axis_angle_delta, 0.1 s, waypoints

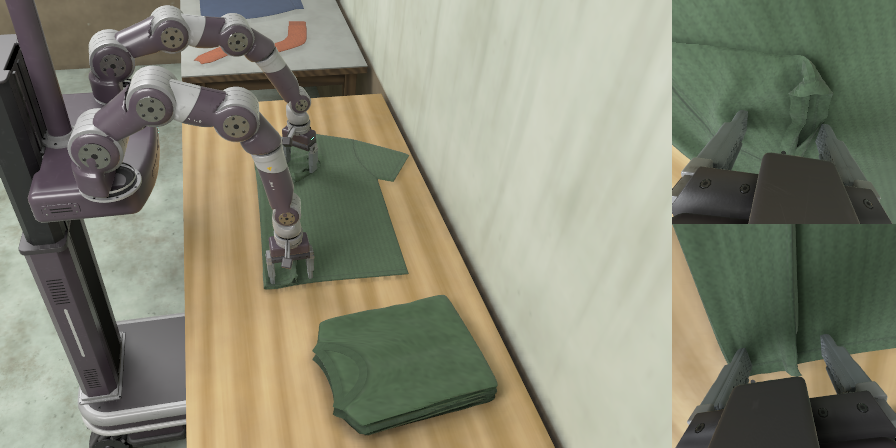R 446 -225 818, 3 0 -100, 100 0 3, 86. L 543 235 828, 2 -2 -100, 74 -67 3, 86. Base. Camera 300 -1291 1955, 18 73 -67, 98 -20 4

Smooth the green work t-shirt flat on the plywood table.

right position: 0.0 -0.1 0.0; rotation: -0.38 -0.91 0.14 0.7; gripper: 8.6
left position: -0.4 -0.2 1.7; rotation: -0.65 -0.76 0.01 2.2; gripper: 4.8
base: 0.0 -0.1 0.0
